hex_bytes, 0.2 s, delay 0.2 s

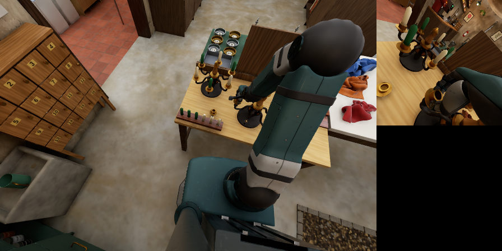R 293 705 505, 4 100 0, 18 -1 98, 21, tips 15 29 124, 24 66 125, 7 65 125. Base. Camera 886, 0 90 43, 100 0 0

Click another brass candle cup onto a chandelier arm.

8077FF8637FA804809EF9800800800800800800800800800800800800
